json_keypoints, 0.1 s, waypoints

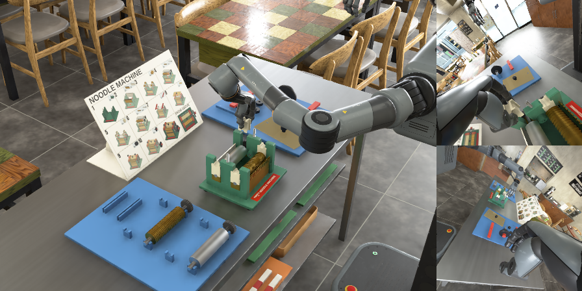R 468 -358 344, 0 -1 -100, 33 94 -1, 31, tips 17 23 123, 26 70 125, 6 70 125, -15 70 121. L 538 316 178, -2 1 -100, -3 100 1, 19, tips 17 -29 124, 25 -63 125, 6 -64 124, -14 -59 121. Base. Camera -263 1582 1172, 47 -66 -59, -81 -58 0
{"right": {"points": [468.8, -357.0, 463.7, 459.8, -382.2, 344.0, 476.7, -334.5, 343.4], "thumb": [16.7, 23.2, 123.3], "index": [25.7, 70.4, 124.5], "middle": [5.6, 70.3, 124.7], "ring": [-14.7, 70.4, 121.2]}, "left": {"points": [540.1, 315.6, 298.4, 537.5, 335.8, 178.6, 538.9, 297.2, 178.3], "thumb": [16.9, -28.6, 123.6], "index": [25.0, -63.5, 124.7], "middle": [5.6, -64.1, 124.4], "ring": [-13.6, -58.9, 120.9]}, "base": [0.0, 0.0, 0.000]}

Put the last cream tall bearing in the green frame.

{"right": {"points": [468.7, -357.1, 463.7, 459.9, -382.4, 344.0, 476.4, -334.5, 343.4], "thumb": [16.7, 23.4, 123.3], "index": [25.3, 70.6, 124.7], "middle": [5.6, 69.9, 124.7], "ring": [-14.6, 69.9, 121.2]}, "left": {"points": [539.8, 315.3, 297.9, 537.5, 328.7, 178.1, 538.4, 303.6, 177.9], "thumb": [18.7, -40.0, 121.1], "index": [24.0, -55.9, 122.6], "middle": [5.6, -59.4, 122.7], "ring": [-14.0, -58.8, 120.9]}, "base": [0.0, 0.0, -0.001]}
